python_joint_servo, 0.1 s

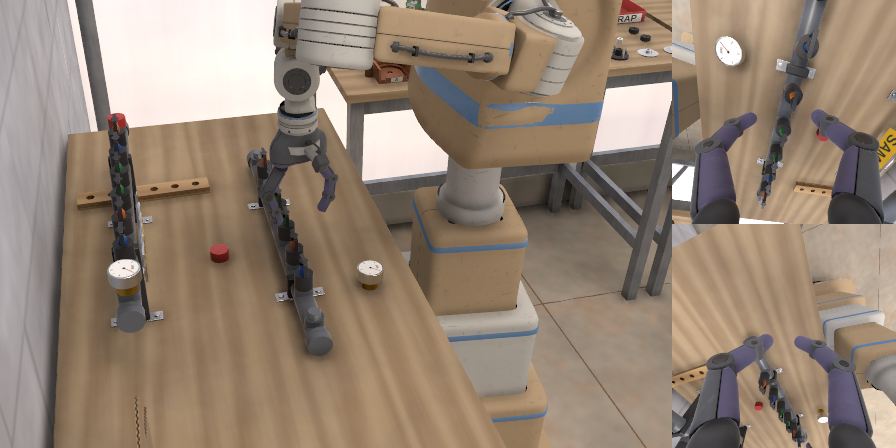R joints 120 43 -114 135 -73 13 14, 291 -269 181, 0 0 -100, -97 25 1, 24, tips 0 -21 146, 0 20 147. L joints 107 20 -111 115 -70 8 27, 336 167 134, 0 1 -100, 92 40 0, 64, tips 0 40 146, 0 -40 146. Torso joints 569. Base. Camera 409 1249 840, -10 -82 -56, -99 12 1
right.servo_j([2.096, 0.743, -1.985, 2.351, -1.269, 0.230, 0.242])
right.gripper.move(0.024)
right.move_thumb(0.000, -0.021, 0.146)
right.move_index(0.000, 0.020, 0.147)
left.servo_j([1.871, 0.346, -1.936, 2.001, -1.225, 0.141, 0.470])
left.gripper.move(0.064)
left.move_thumb(0.000, 0.040, 0.146)
left.move_index(0.000, -0.040, 0.146)
torso.move(0.569)
base.move(0.000, 0.000, 0.000)

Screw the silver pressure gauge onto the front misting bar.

right.servo_j([2.101, 0.744, -1.983, 2.352, -1.271, 0.236, 0.243])
left.servo_j([1.893, 0.310, -1.947, 2.023, -1.199, 0.153, 0.761])
left.move_index(0.000, -0.040, 0.147)
torso.move(0.568)
